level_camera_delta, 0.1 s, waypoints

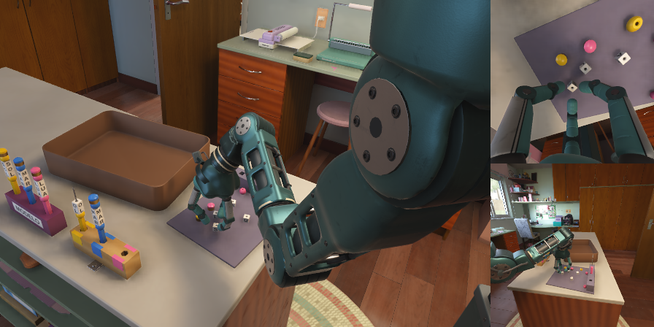R -32 574 612, 0 100 0, 100 0 7, 27, tips 0 -22 152, 19 11 152, -19 11 152. Base. Camera 614, 3 56 83, 100 -6 0

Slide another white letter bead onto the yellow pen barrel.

R500512500500501500496t500502500i498498499m502499500 B500500500
